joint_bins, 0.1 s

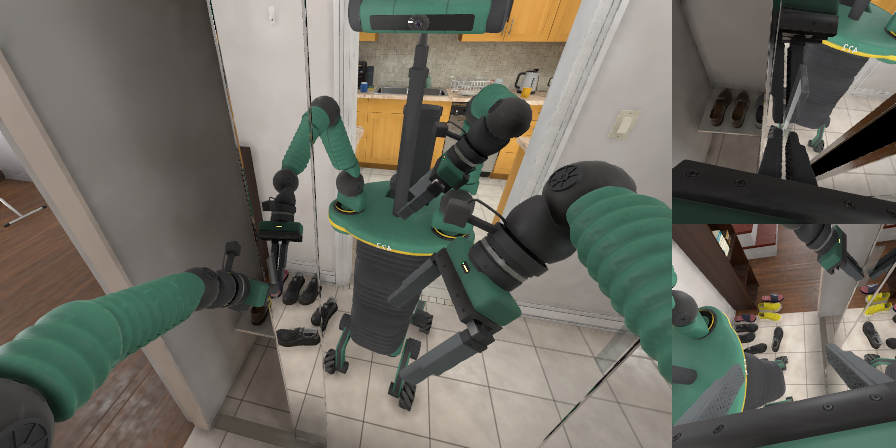R joints 6 -4 -2 91 35 98 87, 375 -98 1193, -1 58 -81, 100 -1 -3, 110. L joints 25 18 23 107 41 19 118, 634 167 1003, 67 -25 -70, -35 -94 0, 7. Torso joints 542. Base. Camera 120 -7 1548, 83 1 -56, 1 -100 -1

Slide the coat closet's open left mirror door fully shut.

128 128 128 128 128 128 128 255 131 129 129 128 130 129 125 0 128 128 128 128
